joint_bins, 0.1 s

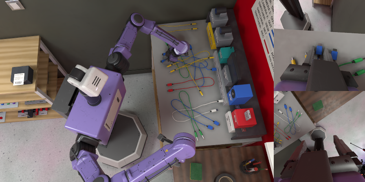R joints 139 26 66 82 90 121 -172, 489 -114 437, 0 0 -100, 0 -100 0, 94. L joints 115 96 37 97 -51 -111 -127, 266 521 19, -48 -12 -87, -26 97 0, 33. Torso joints 816. Base. Camera 423 -266 1528, -17 32 -93, 95 31 -7

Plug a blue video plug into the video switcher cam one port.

128 128 128 128 128 128 128 255 128 128 128 128 128 128 128 0 128 128 128 128
